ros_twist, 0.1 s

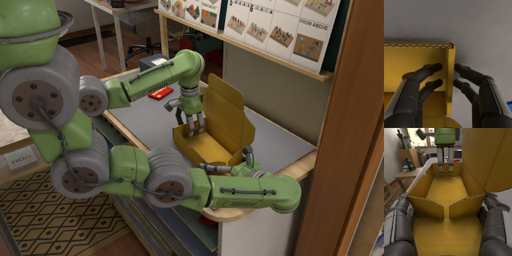R 534 -135 42, 9 96 -27, 100 -9 0, 126, tips 18 -78 145, 18 72 147, -18 71 147, -18 -77 145. L 548 67 44, 1 5 -100, 10 99 5, 20, tips 18 18 146, 18 -18 146, -18 -18 146, -18 18 146. Base. Camera -8 -737 718, 48 68 -56, 81 -59 -2

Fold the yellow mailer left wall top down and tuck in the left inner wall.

right_twist: {linear: {x: 0.000, y: 0.000, z: 0.000}, angular: {x: 0.00, y: 0.00, z: 0.00}}
right_gripper: {position: 0.120}
right_thumb: {thumb_x: 0.013, thumb_y: -0.002, thumb_z: 0.010}
right_index: {index_x: 0.000, index_y: 0.000, index_z: 0.000}
right_middle: {middle_x: 0.000, middle_y: 0.000, middle_z: 0.000}
right_ring: {ring_x: 0.000, ring_y: 0.000, ring_z: 0.000}
left_twist: {linear: {x: 0.000, y: 0.000, z: 0.010}, angular: {x: -0.09, y: 0.04, z: 0.00}}
left_gripper: {position: 0.021}
left_thumb: {thumb_x: 0.000, thumb_y: 0.000, thumb_z: 0.000}
left_index: {index_x: 0.000, index_y: -0.010, index_z: 0.001}
left_middle: {middle_x: 0.000, middle_y: 0.000, middle_z: 0.000}
left_ring: {ring_x: 0.000, ring_y: 0.000, ring_z: 0.000}
cmd_vel: {linear: {x: 0.000, y: 0.000}, angular: {z: 0.00}}
